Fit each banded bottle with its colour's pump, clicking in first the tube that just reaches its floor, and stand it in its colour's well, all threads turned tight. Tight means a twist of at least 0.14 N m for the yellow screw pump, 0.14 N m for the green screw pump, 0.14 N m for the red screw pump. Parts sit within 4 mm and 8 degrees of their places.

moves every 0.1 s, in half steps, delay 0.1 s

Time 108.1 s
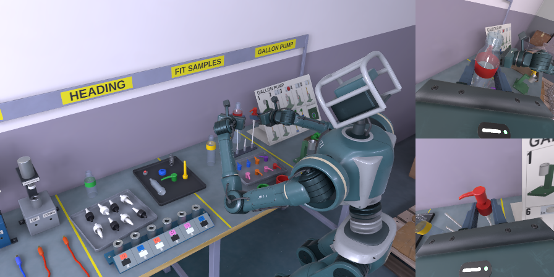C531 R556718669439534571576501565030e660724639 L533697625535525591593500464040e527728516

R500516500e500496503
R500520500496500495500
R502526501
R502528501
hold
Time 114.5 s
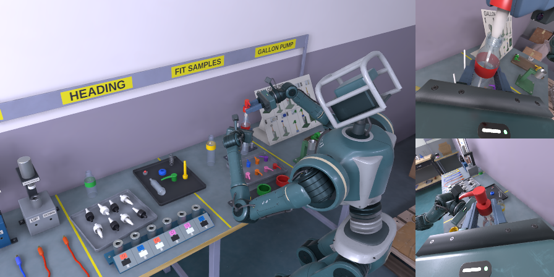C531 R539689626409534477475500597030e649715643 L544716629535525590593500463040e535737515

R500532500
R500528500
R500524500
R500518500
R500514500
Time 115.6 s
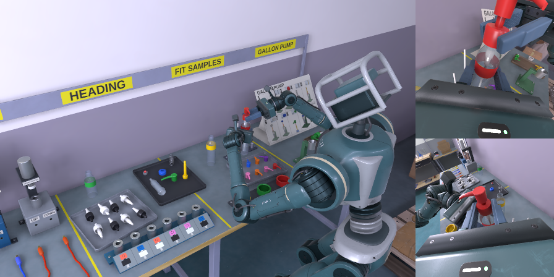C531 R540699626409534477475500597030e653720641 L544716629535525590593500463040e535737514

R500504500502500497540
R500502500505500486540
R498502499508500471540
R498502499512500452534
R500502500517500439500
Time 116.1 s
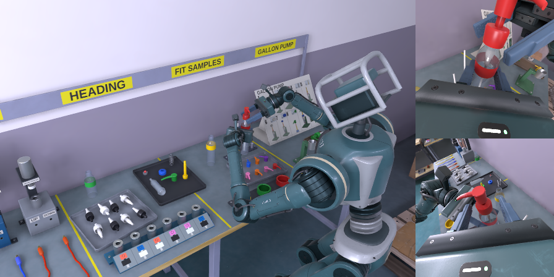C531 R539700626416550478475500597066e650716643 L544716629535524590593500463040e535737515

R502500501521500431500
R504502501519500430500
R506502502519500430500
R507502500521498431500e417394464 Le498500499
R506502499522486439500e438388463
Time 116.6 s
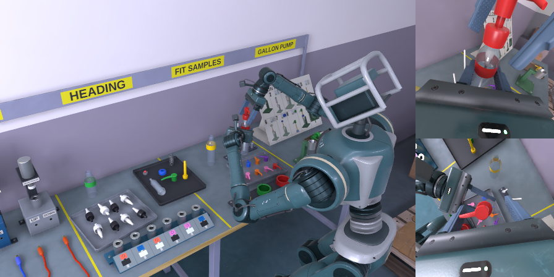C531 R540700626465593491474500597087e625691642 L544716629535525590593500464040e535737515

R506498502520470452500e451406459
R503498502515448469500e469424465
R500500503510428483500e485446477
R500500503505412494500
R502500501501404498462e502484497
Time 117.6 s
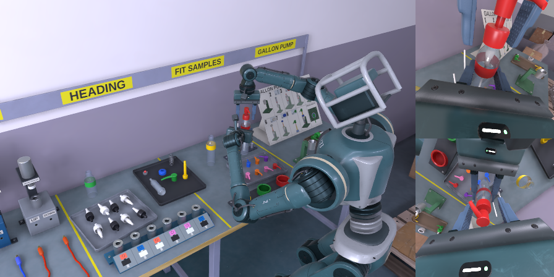C531 R541700626500600500400500494053e613665632 L544716629535525590593500463040e535737514

R500500500500468500500
R500500500500484500500
R500500500
hold
hold
hold
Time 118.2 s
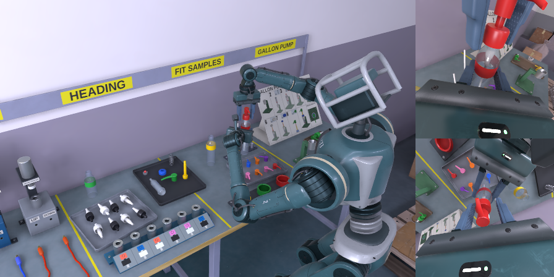C531 R541700626500600500404501472049e613666632 L544716629535525590593500463040e535737514

R503500500500500500491
R506502499500500500476
hold
hold
hold
R500500500500504500500
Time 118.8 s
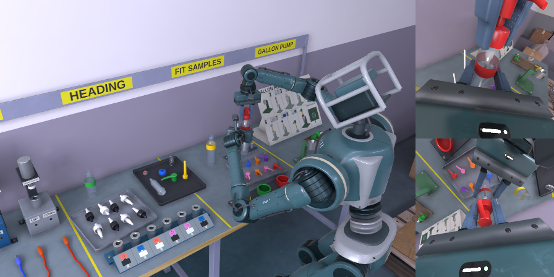C531 R542700626500600500404500472030e614666633 L544716629535524590593500463040e535737514

R500500500500528500494
R500500500500556500500e503492500
R500500500500582500500
R500500500500600500500
R500500500500606500500
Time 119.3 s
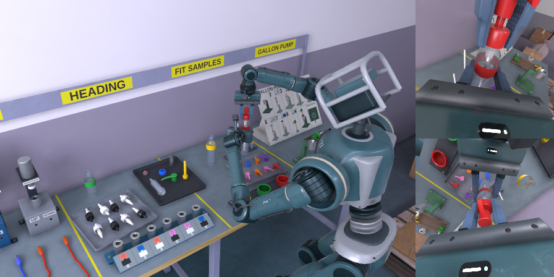C531 R542700626500600500401500511030e614665633 L544716629535525590593500463040e535737514

R500500500500606500500e503492500
R500500500500608500500
R500500500500610500500
R500500500500610500500e503494500
R500500500500610500500 L500500500500500497500
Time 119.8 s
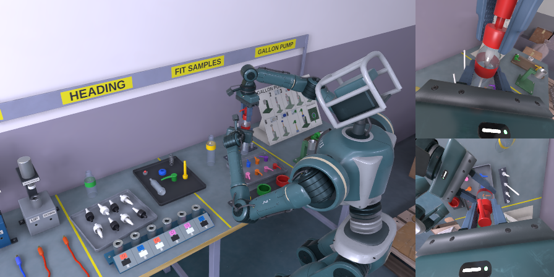C531 R542700626500600500449500586030e614665633 L544716629535524590593501463040e535737514

R501500498500610500500
R501500498502608501500e504492501
R500500500502608501500
R500500500500608500500
R498502499500608500500e501492498
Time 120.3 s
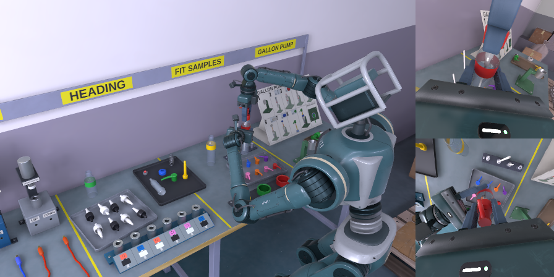C531 R542700626500600501548499587030e615663632 L544716629536524590593501463040e535737514

R500502497500608500500
R501500498502610501500
R501500498502608501500e506490499
R500500500500608500500
R500500497500608500500
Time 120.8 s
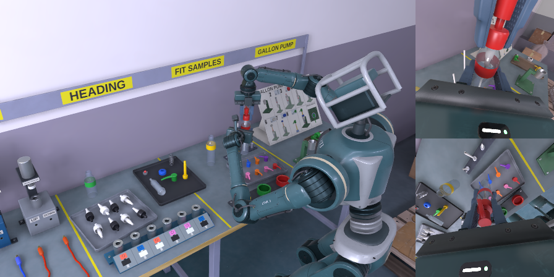C531 R542700626500600501600500492030e615661632 L544716629536523590593500463040e535738514

R500500497500610500500e504488498
R500502497500604500500
R500500497500590500500
R498502499500570500514
R498500499500538500500
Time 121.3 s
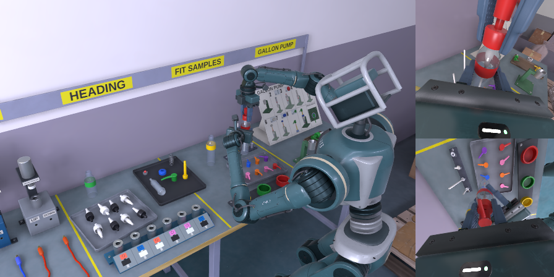C531 R542701626500600500548500413030e616659631 L544716629536524590593499463040e535737514

R500500500
L500500500
R502500501500494500540
R500500500500472500540
R500500500500446500534
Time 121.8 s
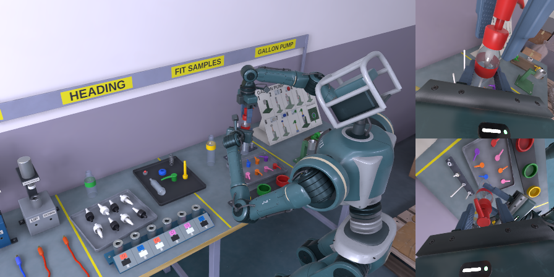C531 R542701626500600500535500406053e616659631 L544716629536524590593499463040e535737515

R500500500500418500500e502502501
R500500500500400500500
R500500500500392500500
R500500500500392500500
R500500500500392500500e502504501
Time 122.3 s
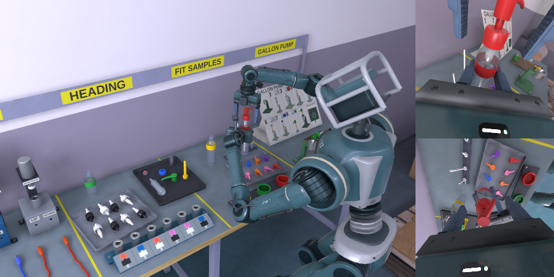C531 R542701626500600501591500458087e615661632 L544716629536524590593499463040e535737514

R500500500500392500500
R500500500500392500500
R500500500500392500500e499506502
R500500500500390500500
R500500500500392500500
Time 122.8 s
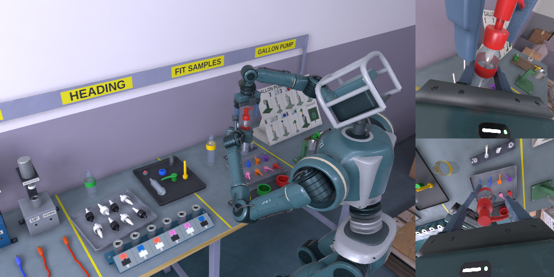C531 R542701626500600500588500548087e615662632 L544716629536524590593499463040e535737514

R500500500500392500500e500504500
R500500500500390500500
R500500500500392500500
R500500500500392500500e497504500
R500500500502390501500
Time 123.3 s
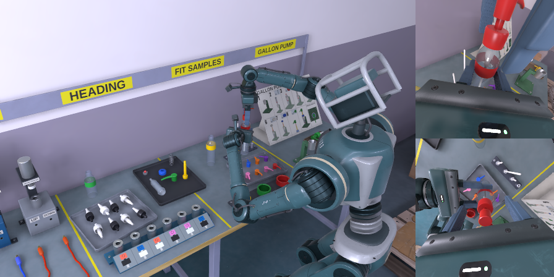C531 R542701626500600500493500600087e614665633 L544716629536524590593499463040e535737514

R500500500502392501500
R500500500500392500500e500502500
R500500500500392500500
R500500500500392500500
R500500500500392500500e500502500
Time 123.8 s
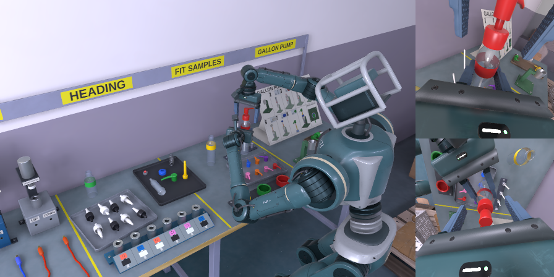C531 R542701626500600500415500553087e614665633 L544716629536524590593499463040e535737514

R500500500500390500500
R500500500502390501500
R500500500502392501500
R500500500500392500460e500500500
R500500500500390500460
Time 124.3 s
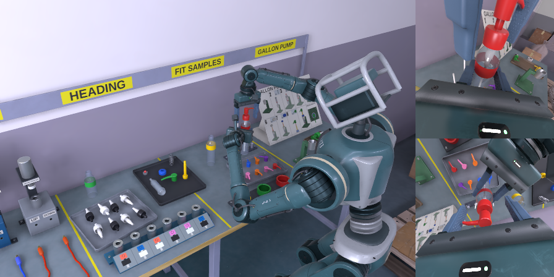C531 R542701626500600501416500445087e614667633 L544716629536524590593499463040e535737514

R500500500500394500460
R500500500500410500465
R500500500500432500500e498498499
R500500500502462501500
hold
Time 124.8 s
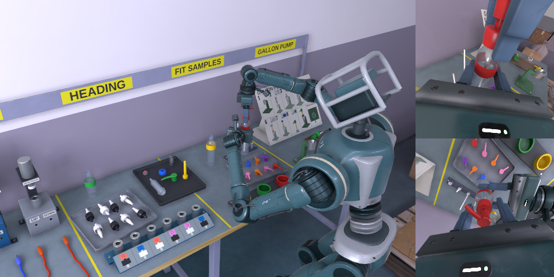C531 R542701626500600500490500401048e613668633 L544716629536524590593499463040e535737514

R500500500500498500500
R500500500500500500484
hold
hold
hold
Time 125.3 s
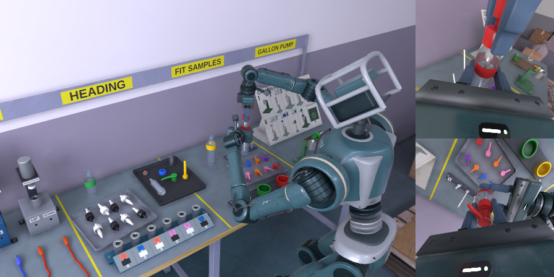C531 R542701626500600501495501400030e614667633 L544716629536524590593499463040e535737514

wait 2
R500500500498528499500
R500500500498558499500
R500500500500582500500
R501500498500600500500e504494501
R501500498499608502500
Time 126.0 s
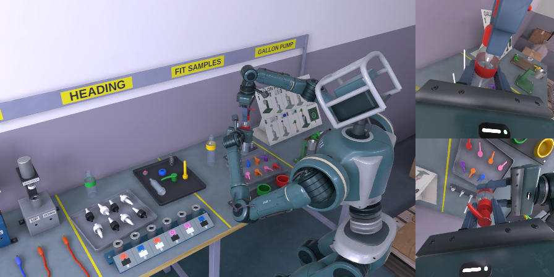C531 R542701626500600501467501406030e613668633 L544716629536524590593499463040e535737514

R500500500499608502500
R500502500497610500500e500494500 L499500502500500500500
R498500499497608500500
R500500500500608500500 L500498500
R500500500500608500500
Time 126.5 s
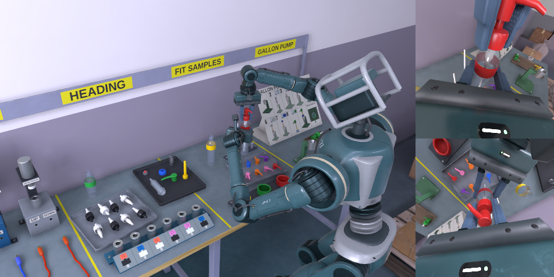C531 R542701626500600501402500480030e614666633 L544716629536525590593500463040e534737514

R500500500499610502500e502494501
R500500500499608502500
R500500500500608500500
R500502500500610500500e503494500
R500502500500608500500
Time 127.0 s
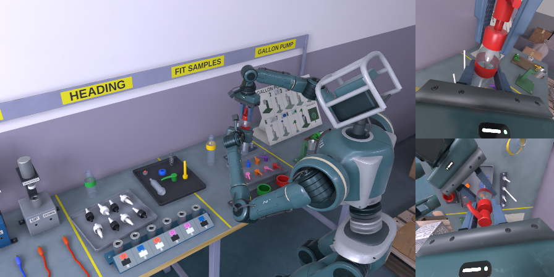C531 R542701626500600500441500580030e614665633 L544716629536524590593500463040e535737514

R500500500500610500500
R500500500500608500500
R500500500500608500500e503492500
R501502498500608500500
R501502498500606500500
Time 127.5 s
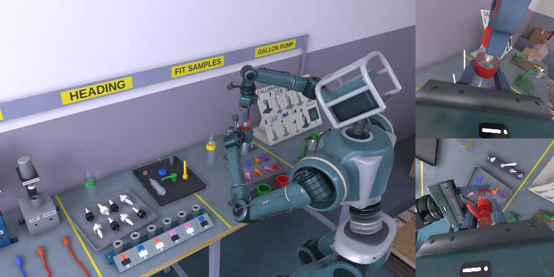C531 R542701626501600500540500592030e614664632 L544716629536524590593500463040e535737514

R500502500500610500500e506488499
R500502500500610500500
R501500498500608500500
R501500498500604500500
R498500499500590500500
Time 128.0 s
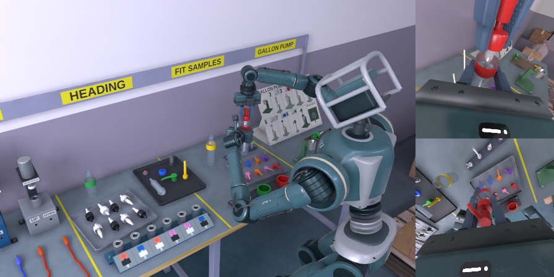C531 R542701626500600500597500523030e615662632 L544716629536524590593500463040e535737514

R498502499500570500500
R500502500500540500500
hold
hold
R500500500
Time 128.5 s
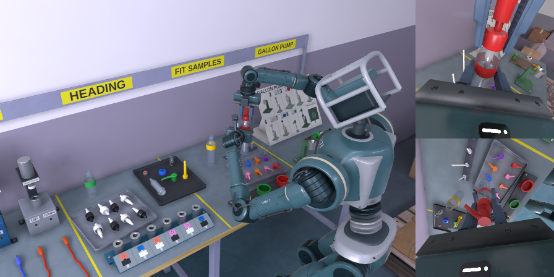C531 R542701626500600500593500463030e615662632 L544716629537524590592500462040e534737515

L497500500500496500536
hold
R500500500500504500500
R500500500
hold
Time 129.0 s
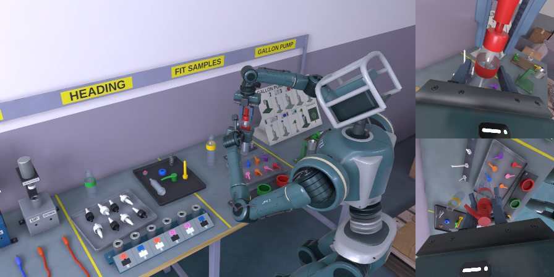C531 R542701626500600500592500461030e615662632 L544716629536524590593500463063e534737515

hold
L500500497
L497498490
L492496480
R504500501 L487492463e496508475
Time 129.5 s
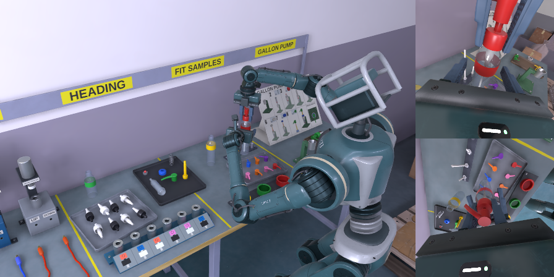C531 R542701626500600500592500461030e615662632 L543715628536524590593500463076e534737514

R512500501 L481492451
R525498503500498500500e527492514 L468502452500496500500
R536498501500496500500 L455518457500490500500
R549500491500494500500 L441534469500482500500
R558500478500494500500 L427548482500474500500
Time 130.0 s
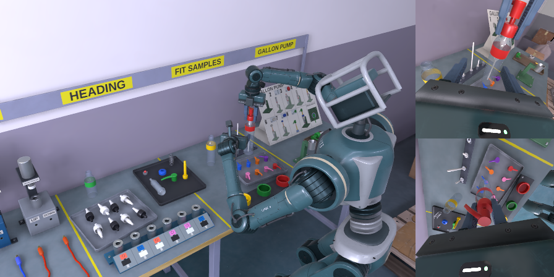C531 R547701626500600500593500463030e620661635 L536716617532524592594500467076e532740503

R563500461500494500500 L421550490500472500500
R563502444498492499500 L424546492500472500500
R563506430498492499500e533494512 L427542492500472500500
R562510421500492497500e527490507 L431540492500472500500
R563516417500492497500 L441534492500476500500
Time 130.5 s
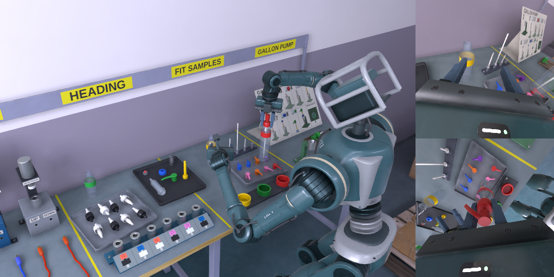C531 R565702612499600501595501470030e633660641 L513730613505525597600500495076e535744496

R563518417498492499500 L453528493500482500500
R561522430498492499500 L468520497500488500500
R554522446498494499500 L483512500500492500500
R539516464498496499500 L493506500
R524510480 L498500499
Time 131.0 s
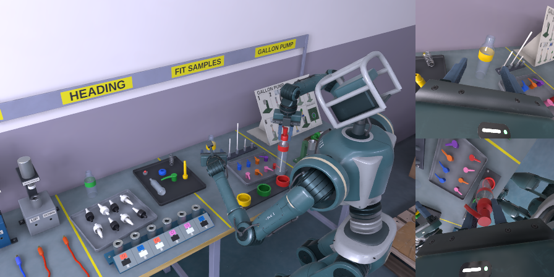C531 R580707594500600500597500476030e637660643 L504736612493524597600500507076e537746494

R511506491500498500500
hold
hold
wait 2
R500504500
R500508500
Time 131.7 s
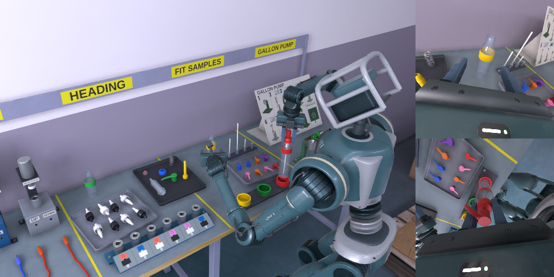C531 R583709591500600500598500478030e637660643 L504736612492525597600500508076e537746494

R502514501
R503520500
R501526498
R500530500
R500528500
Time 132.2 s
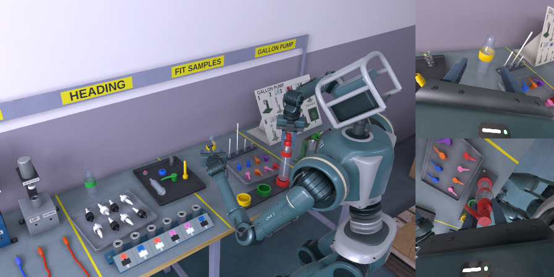C531 R584713591500600500598500478030e637663644 L504736612492525597600500508076e537746494

R500524500
R500516500
R500508500
hold
hold
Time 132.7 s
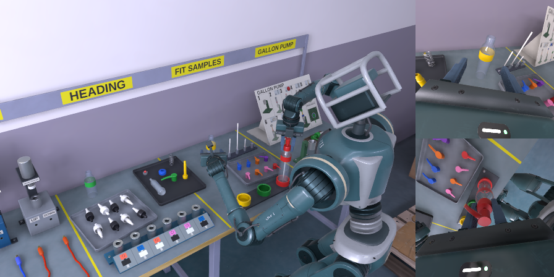C531 R584719591500600500598500478030e637665644 L504736612492525597600500508076e537746494

hold
R500502500500500500514
hold
hold
R500500500
R500490500
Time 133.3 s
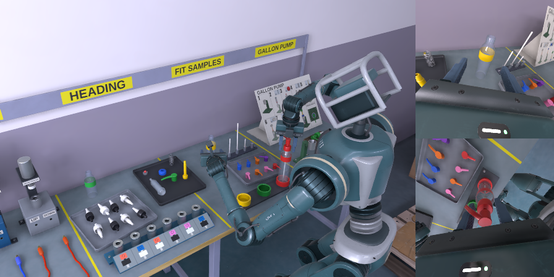C531 R584719591500600500598500478044e637665644 L504736612492525597600500508076e537746494

R500470500
R500444500e507468493
R502420501e510458490
R515422516499506502496e531468498
R535448543496514505500
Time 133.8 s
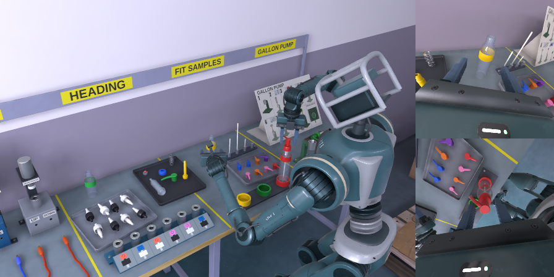C531 R584707591500600500598500478044e638659643 L504736612492524597600500508076e537746494

R556476563495520506500
R567494568495522506500
R569508568495522506500
R572520567495524506500
R575528567494524505500
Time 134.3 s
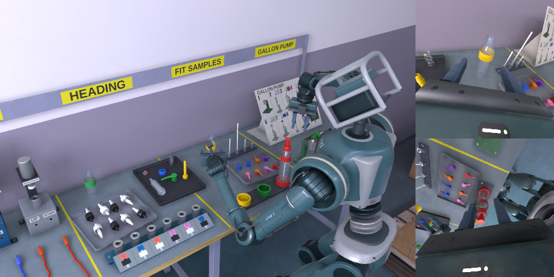C531 R599701607493600497592505461040e665664647 L504736612492524597600500508076e537746494

R578536566494524505500
R580544563495522506500
R583550563493522507500
R584554561493524507500
R587560561494524505500
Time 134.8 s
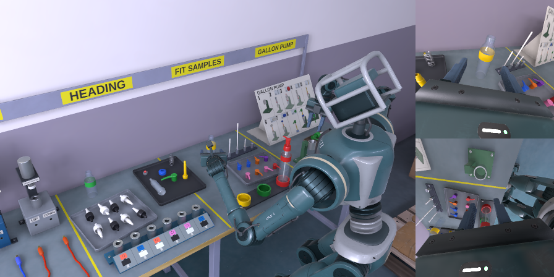C531 R621712625485599493580508441040e700680638 L504736612492524597600500508076e537746494

R588562559492522504500e591542413
R589564557492524504500e576538412
R592566557491524506500e563532413
R593564553492522504500
R592564550492522504500
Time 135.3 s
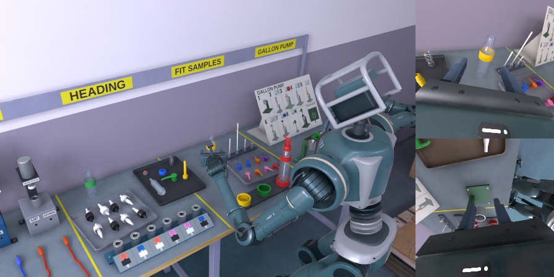C531 R647729641478597489565506424040e725691614 L504736612492525597600500508076e537746494

R592562550492524504500e527512443
R586554545492522504500e518510459
R576544538492518504500e510508473
R559532528493514503500
R537520517497508500500
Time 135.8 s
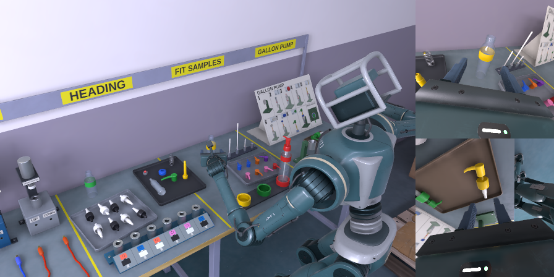C531 R671745653471594485547501412040e731694600 L504736612492525597600500508076e537746494

R521512508498506499500
hold
R500500500500500500500
hold
hold
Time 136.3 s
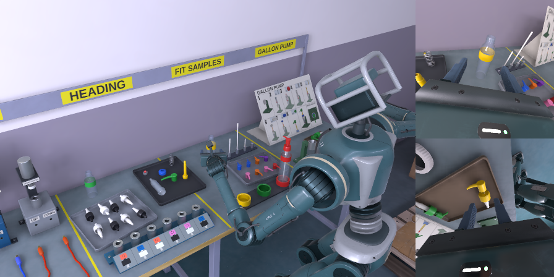C531 R677748655469594485543500410040e732694598 L504736612492525597600500508076e537746494

hold
R496508499 L500502507500500500494
R492518497 L500506517
R489534495500498500500 L499514532
R486544492 L499520542
R486544492e498510503 L498522553
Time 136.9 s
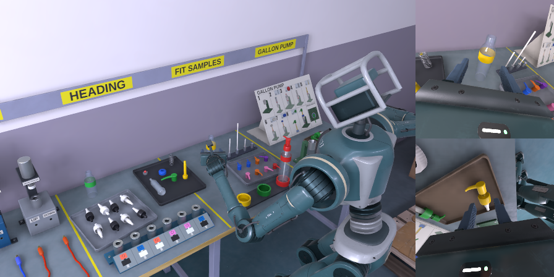C531 R675754654470594485544500410040e731694599 L504738617493525597600500508070e537745498

R487538493 L498524560
R491532496 L499524559
R492526497500500500460 L497522552500500500483
R495514496 L498516540
R498504499 L498510530
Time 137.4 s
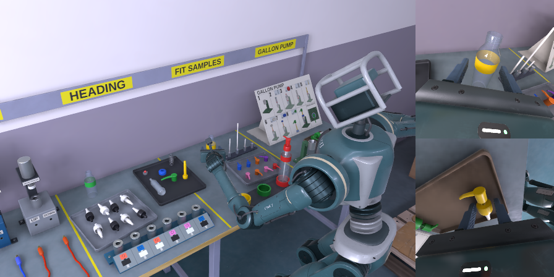C531 R672762653470594485545500410040e731695601 L503744631493525597600500507070e538742511

L498506516
hold
R500500500
L500500500500500500460
L499500502500500500460
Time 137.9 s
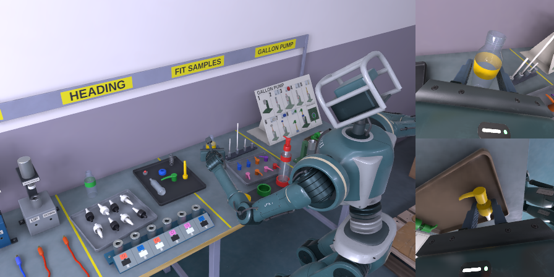C531 R672763653469594485544500410030e731695601 L503745635493524597600500508049e539740515

L499500502500500500460
L500500500500500500490
L500500500500500500490
L500500500500500500490
L500500500500500500490
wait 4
R502488501
R500472503502498501500
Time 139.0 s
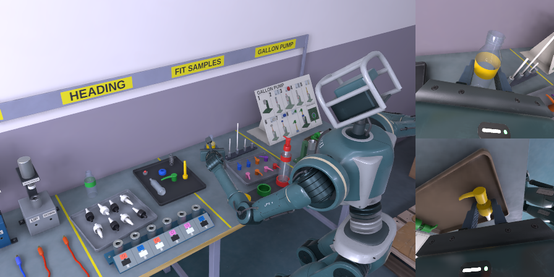C531 R672763653469594485544500410030e731695601 L503745635493524597600500508041e539740515

R486460509504492505500
R463454520509482509500
R419462533517466517500e479504546
R383472539526454526500e465508566
R371476535532448528500e462500566
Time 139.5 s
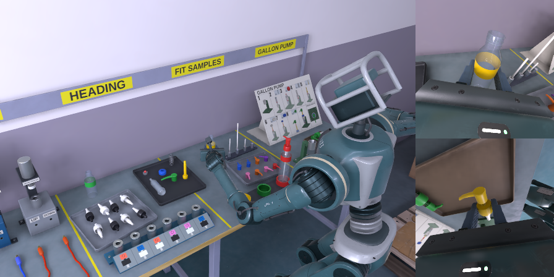C531 R666754656466593486553507416030e729695606 L503745635493524597600500508041e539740515

R370474526536448529500e459492564
R371474518539448528500
R374474510542450528500
R377472500543452526500
R379470493546452526500
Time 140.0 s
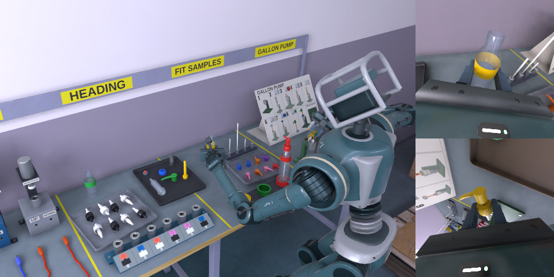C531 R627746664446584495580549465030e717692623 L503745636493524597600500508041e539740515

R383472487547454524500
R387472482550456524500
R389470476554458522500
R391472473555460520500
R392472468555462520500
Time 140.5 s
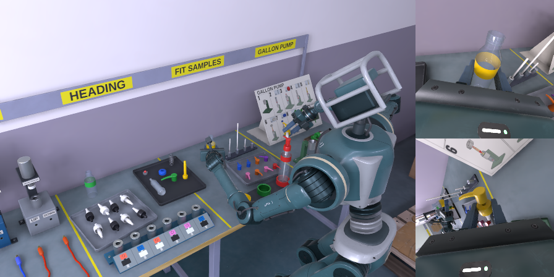C531 R595738661430571504570567527030e703684636 L503745636493524597600500508041e539740515

R396470466556464518500
R398470463558466515500
R401472460559468513500
R402472458561468515500
R406472459561472515500
